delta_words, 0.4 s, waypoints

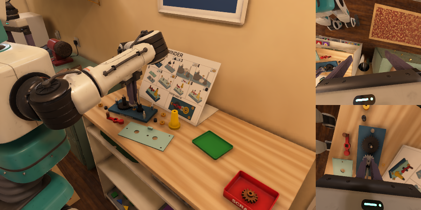R -140 541 882, 0 100 0, 49 0 87, 16. L -630 321 949, 0 100 0, -89 0 46, 128. Base. Camera 1454, -2 54 84, 100 3 0

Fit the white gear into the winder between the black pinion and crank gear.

R down 11 tipaway 0 close 16
